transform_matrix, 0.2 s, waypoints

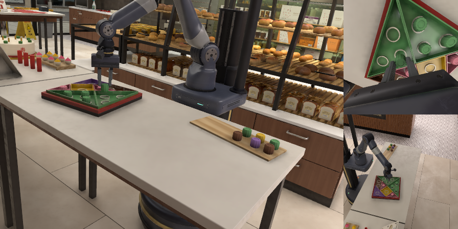R 486 -209 905, -1 0 -100, 80 -59 -1, 31. Base. Camera 1285 745 1269, -75 -55 -36, -62 78 11
matrix: 0.595 0.804 -0.009 0.486 0.804 -0.595 0.000 -0.209 -0.005 -0.007 -1.000 0.905; gripper: 0.031
base: 0.000 0.000 0.000

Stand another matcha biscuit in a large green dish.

matrix: 0.595 0.804 -0.009 0.486 0.804 -0.595 -0.001 -0.208 -0.006 -0.007 -1.000 0.905; gripper: 0.027
